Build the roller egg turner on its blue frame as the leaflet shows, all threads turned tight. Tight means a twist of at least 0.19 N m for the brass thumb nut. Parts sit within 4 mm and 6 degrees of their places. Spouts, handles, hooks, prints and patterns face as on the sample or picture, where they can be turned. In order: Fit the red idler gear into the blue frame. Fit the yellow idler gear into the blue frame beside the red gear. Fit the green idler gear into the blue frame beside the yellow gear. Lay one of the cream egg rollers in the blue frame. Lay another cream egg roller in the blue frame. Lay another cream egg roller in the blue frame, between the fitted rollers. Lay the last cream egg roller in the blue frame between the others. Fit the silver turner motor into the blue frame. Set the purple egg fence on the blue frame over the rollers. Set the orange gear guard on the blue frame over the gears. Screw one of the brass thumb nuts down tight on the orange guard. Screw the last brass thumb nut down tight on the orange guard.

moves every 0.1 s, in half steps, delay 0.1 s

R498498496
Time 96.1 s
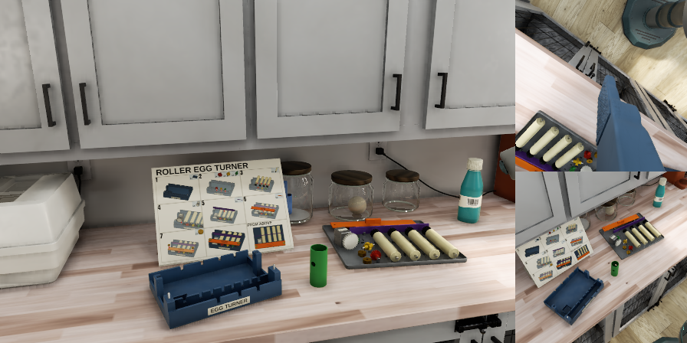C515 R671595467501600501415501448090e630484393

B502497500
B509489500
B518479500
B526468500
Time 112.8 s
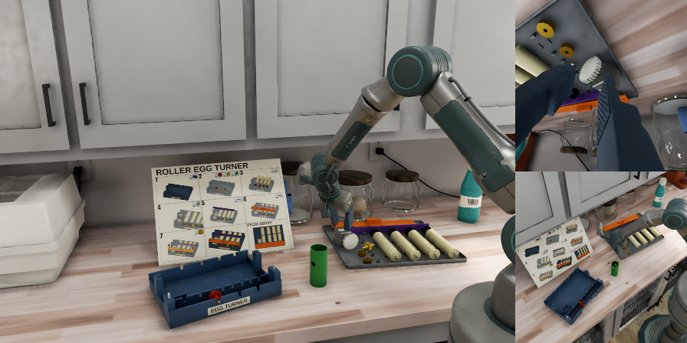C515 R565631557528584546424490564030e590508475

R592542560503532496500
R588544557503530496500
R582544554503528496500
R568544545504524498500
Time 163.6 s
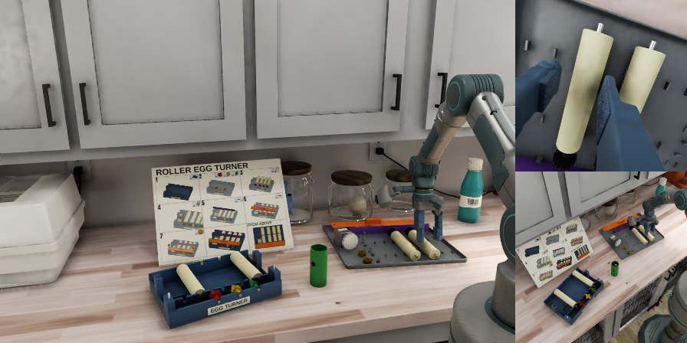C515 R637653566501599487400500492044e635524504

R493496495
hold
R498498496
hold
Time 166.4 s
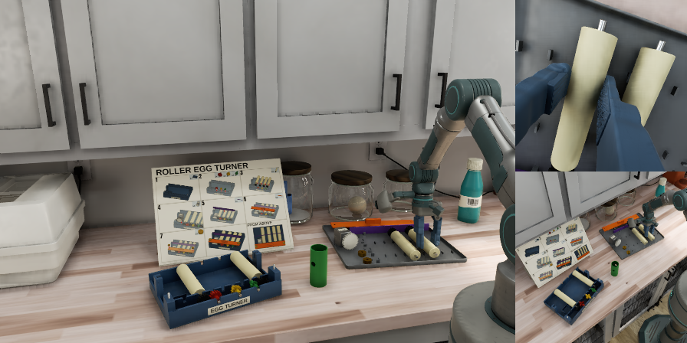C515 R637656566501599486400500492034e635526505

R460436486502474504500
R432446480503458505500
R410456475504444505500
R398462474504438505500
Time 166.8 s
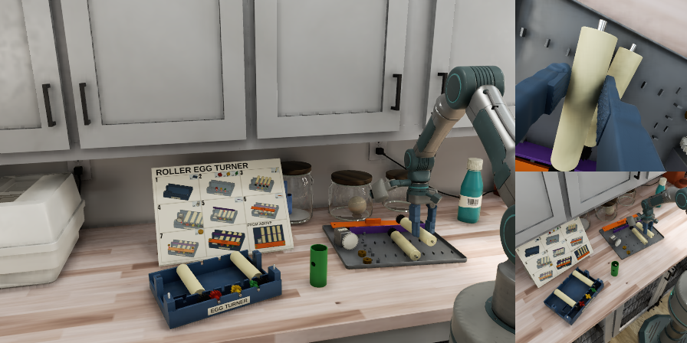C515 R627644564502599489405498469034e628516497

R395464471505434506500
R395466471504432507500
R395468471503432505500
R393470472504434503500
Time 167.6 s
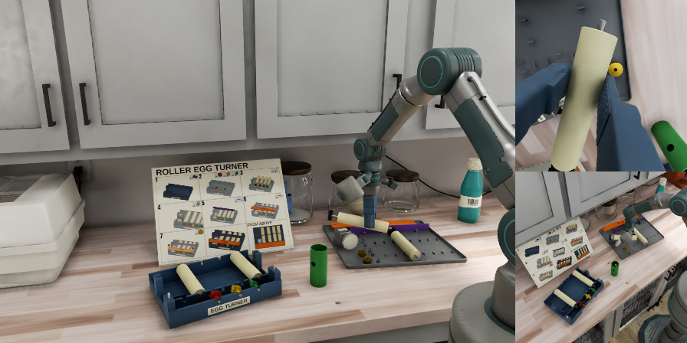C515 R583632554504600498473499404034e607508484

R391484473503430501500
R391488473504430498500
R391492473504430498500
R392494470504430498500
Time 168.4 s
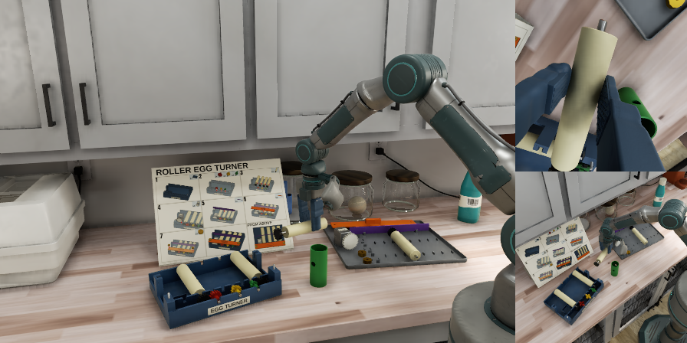C515 R536630543506600507568502426034e584514477

R394512474504432494500
R393514472504432494500
R395516471503430492500
R396518473503432492500
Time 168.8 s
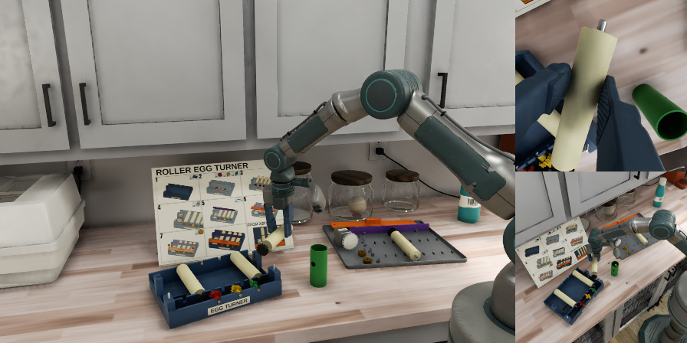C515 R513633538506599512595498468034e570523474

R397520475503432492500
R397522475503434492500
R404522476502438490500
R414520479503444492500
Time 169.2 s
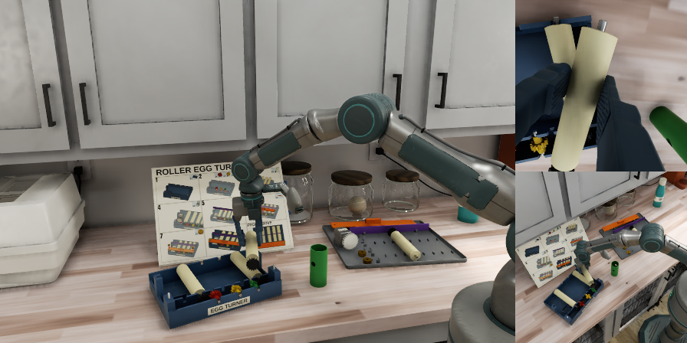C515 R491638533507598517598490516034e558538472

R434520483502454495500
R451520486500466496500
R474522493501482497500
R489520496500492500500
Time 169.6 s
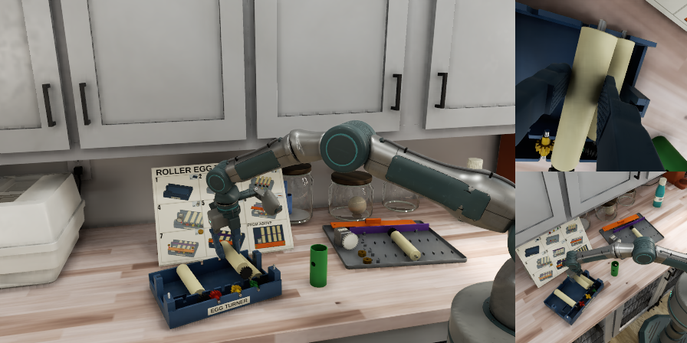C515 R478642530507598519589485542034e552549470

R500510500501498502500
hold
hold
R505496497
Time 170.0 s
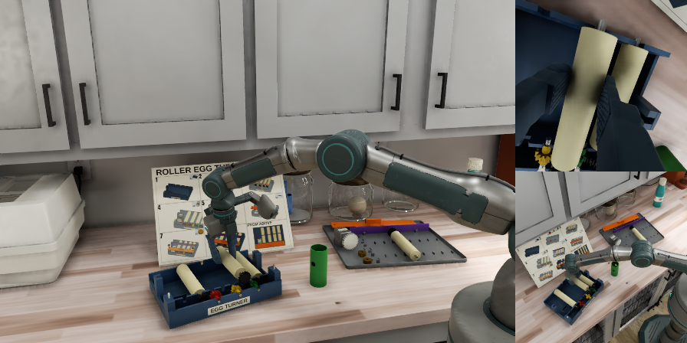C515 R477645530507598520588485545034e550552470

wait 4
R506496499
R509496500
hold
hold
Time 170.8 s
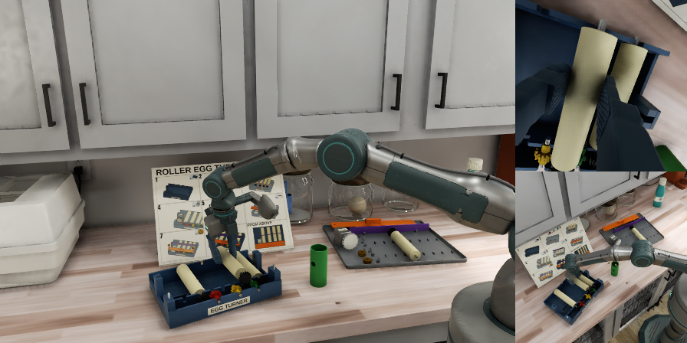C515 R477645530507598520588485545034e551551470

hold
R504502500
R504508500
R504512500
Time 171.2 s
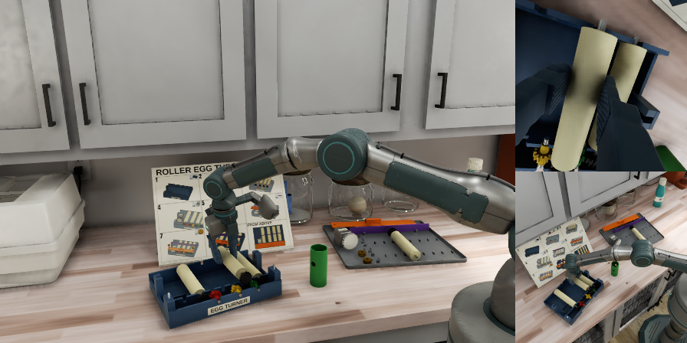C515 R477646530507598520588484545034e551551470

R502514499
R504514498
R504514498
R504512498
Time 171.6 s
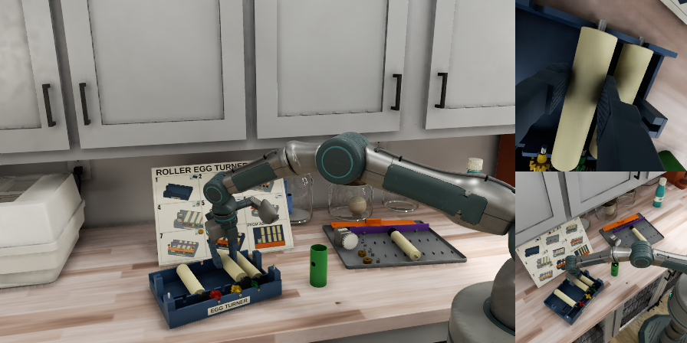C515 R477650530507598520588485545034e550554471

R504512498
R504512498
R504510498
hold
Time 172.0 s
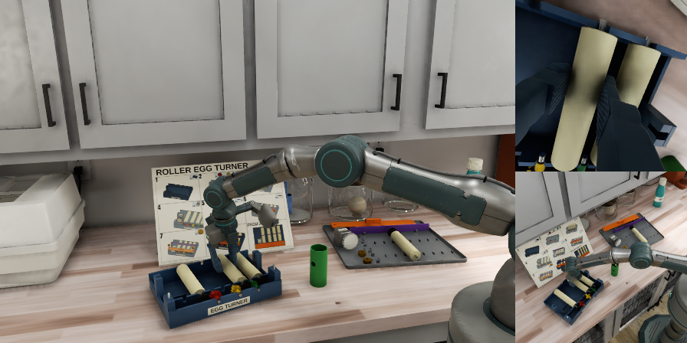C515 R477653530507598520588484545034e550556471

hold
hold
R506498499500500500510
R506498499500500500505
hold
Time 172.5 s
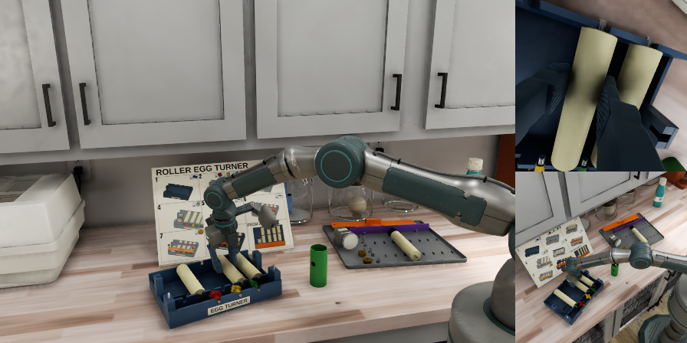C515 R477653530507598520588485545038e550556471

hold
hold
R504486498
R506474499
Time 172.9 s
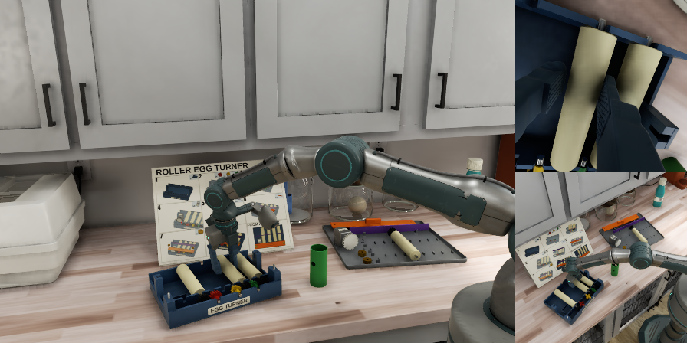C515 R477654530507598520588484545039e550556471

R510454502501504502500
R520440504499510503500
R544440512501528506500
R571452519500546509500
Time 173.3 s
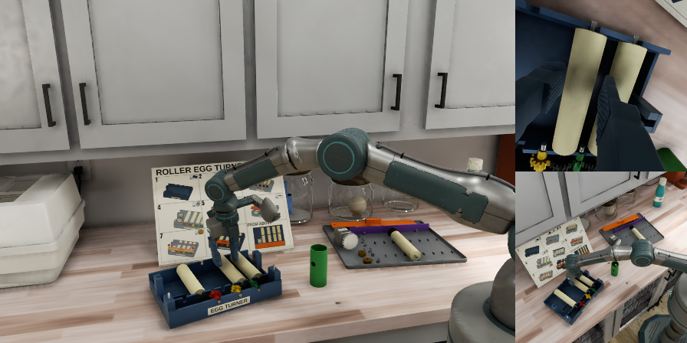C515 R478646531506598520589485543039e552550471

R592456524500560513500
R601452529500568513500
R605452529500572513500
R605456529499572512505
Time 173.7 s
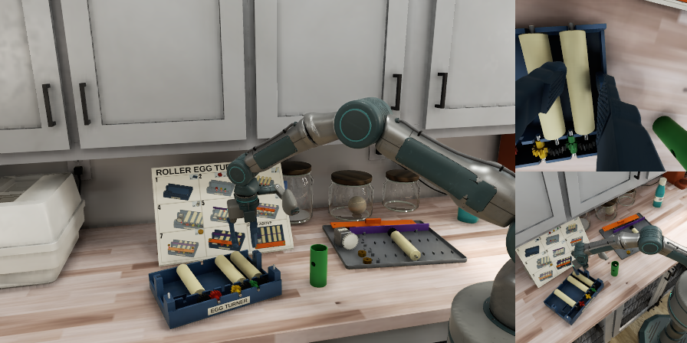C515 R498635536505598518600495498039e565528473

R606460531499572512500
R606464531499574512500
R609468532499576512500
R609472532498576510500
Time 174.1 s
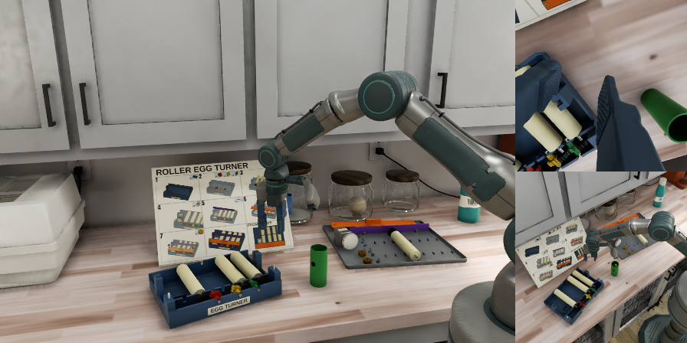C515 R519628543504599515585504448044e579516475

R610476533498576510500
R611482531498576510500
R611490532498578510500
R611498532498578510500
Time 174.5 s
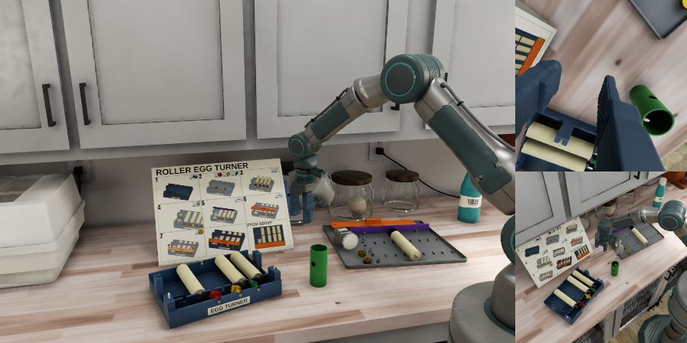C515 R542624549503599512544509411044e591509477

R610504533499578507500
R611510531499576507500
R608516530499576507500
R608522530496576506500
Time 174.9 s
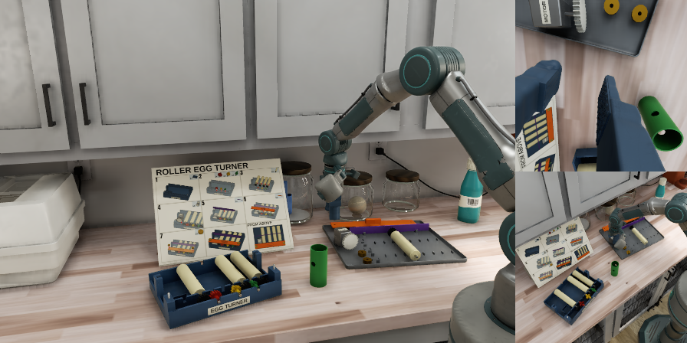C515 R565626556502600509489509401044e602507482

R606528531498574505500
R604532531498574505500
R602536531497574504500
R601540529497572504500
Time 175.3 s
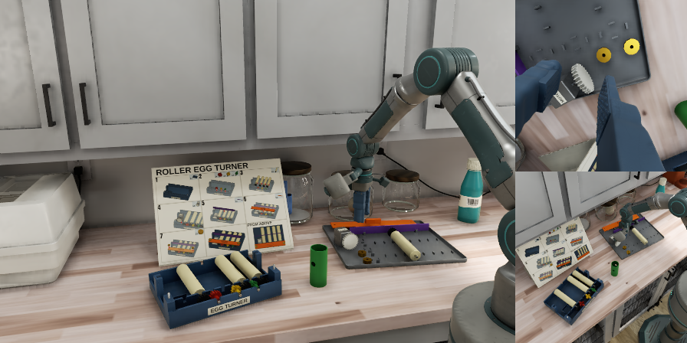C515 R584631562501600506444505417044e610508487

R598542528499570503500
R597544526498570501500
R590542525498566501500
R580540523498558501500
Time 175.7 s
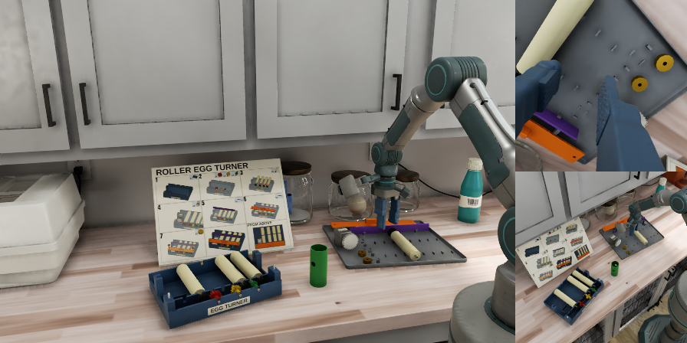C515 R607642569501600502408501461044e621516497

R562538517498544501500
R543538510500532500500
R522534505502516499500
R508526498502506499500
